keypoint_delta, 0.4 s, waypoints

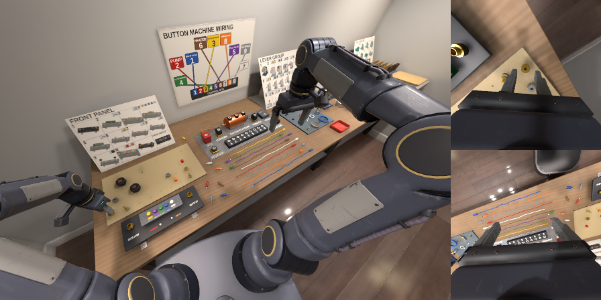R 222 349 423, 0 100 0, -95 0 -31, 110. L -504 645 223, 0 100 0, -98 0 18, 36. Base. Camera 704, 0 75 66, 100 0 0

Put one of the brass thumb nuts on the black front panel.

R500500500 L502530500499500500499500500 B500500500
